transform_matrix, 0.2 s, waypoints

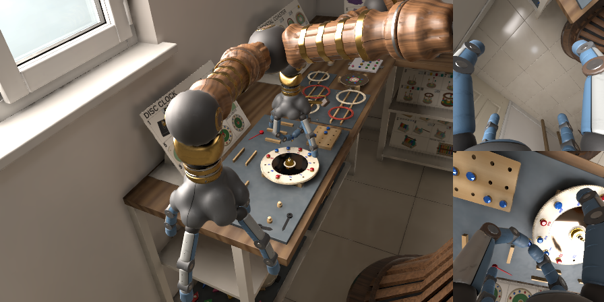R 564 -119 69, -1 0 -100, 50 87 -1, 6, tips 0 -13 163, 116 0 177, 0 13 163, -116 0 176. L 446 550 291, 0 0 -100, 0 -100 0, 195, tips 0 110 179, 110 0 179, 0 -110 179, -110 0 179. Camera 141 939 867, 45 -67 -59, -87 -48 -11
right matrix: -0.868 0.497 -0.006 0.564 0.497 0.868 -0.004 -0.119 0.003 -0.006 -1.000 0.069; gripper: 0.006; thumb: 0.000 -0.013 0.163; index: 0.116 0.000 0.177; middle: 0.000 0.013 0.163; ring: -0.116 0.000 0.176
left matrix: 1.000 -0.001 -0.002 0.446 -0.001 -1.000 0.002 0.550 -0.002 -0.002 -1.000 0.291; gripper: 0.195; thumb: 0.000 0.110 0.179; index: 0.110 0.000 0.179; middle: 0.000 -0.110 0.179; ring: -0.110 0.000 0.179

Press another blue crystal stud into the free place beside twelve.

right matrix: -0.826 0.564 0.002 0.584 0.564 0.826 -0.004 -0.060 -0.004 -0.002 -1.000 0.068; gripper: 0.000; thumb: 0.000 -0.007 0.159; index: 0.117 0.000 0.176; middle: 0.000 0.005 0.158; ring: -0.116 0.000 0.177
left matrix: 1.000 0.000 -0.001 0.446 0.000 -1.000 0.001 0.550 -0.001 -0.001 -1.000 0.291
